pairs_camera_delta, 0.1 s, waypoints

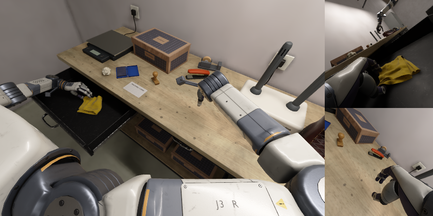R 167 -38 659, -1 57 82, 31 -78 54, 34, tips 15 22 125, 24 71 125, 6 71 125, -10 40 66, -21 39 60. L -497 -72 989, 59 58 57, -80 30 52, 43, tips 15 -18 124, 24 -76 125, 7 -76 126, -10 -40 66, -22 -39 60. Base. Camera 1510, 3 -64 -77

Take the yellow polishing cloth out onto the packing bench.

R: position x=+0 y=-1 z=+0 grip=-1 thumb thumb_x=+1 thumb_y=+0 thumb_z=+0 index index_x=+1 index_y=-1 index_z=+1 middle middle_x=+0 middle_y=+0 middle_z=+0 ring ring_x=+0 ring_y=+0 ring_z=-1 little little_x=+0 little_y=+0 little_z=+0 | L: position x=+6 y=+0 z=-3 rotation rx=+0.0 ry=+0.0 rz=-0.1 grip=+1 thumb thumb_x=+0 thumb_y=+1 thumb_z=+0 index index_x=+0 index_y=+0 index_z=+0 middle middle_x=+0 middle_y=+0 middle_z=+0 ring ring_x=+0 ring_y=+0 ring_z=+0 little little_x=+0 little_y=+0 little_z=+0 | base forward=+0 left=+0 turn_left=+0.0
